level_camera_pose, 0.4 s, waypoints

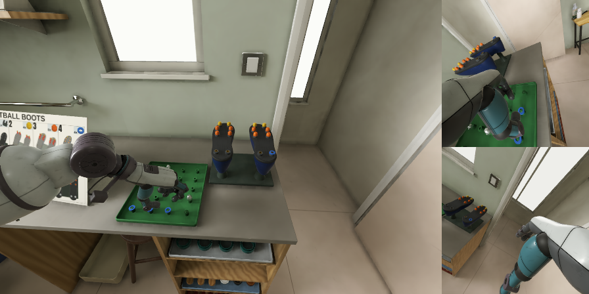R 449 45 202, 0 100 0, 5 0 100, 119, tips 21 -14 152, 30 130 154, 6 130 155. L -171 463 335, 0 100 0, -90 0 -43, 20, tips 24 -30 133, 25 -86 135, 9 -54 93. Base. Head 3 36. Camera 514, 0 59 81, 100 0 0
R612511300500600500505500600119t500500500i500500500m500500500 L457616334500600500410500457020t500500500i500500500m500500500 B500500500 E500500

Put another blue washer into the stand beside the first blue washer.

L457618334500600500410500457017t500497500i500502500
